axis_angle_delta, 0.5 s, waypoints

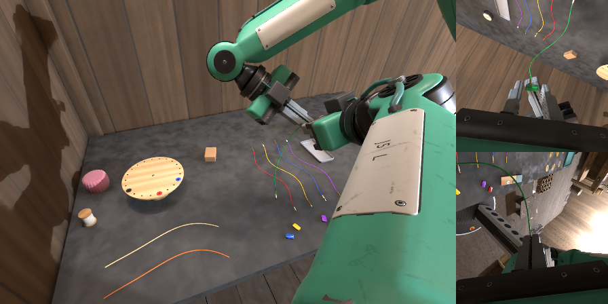R 408 -418 290, -83 2 -56, -44 -62 64, 2. L 394 -395 303, 33 -78 -53, 81 53 -26, 29. Camera 467 25 540, 20 -77 -61, -97 -24 -2

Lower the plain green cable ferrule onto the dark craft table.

right position: 0.0 0.0 0.0; gripper: 0.0
left position: 0.0 0.0 0.0; rotation: -0.34 0.78 0.53 65.0
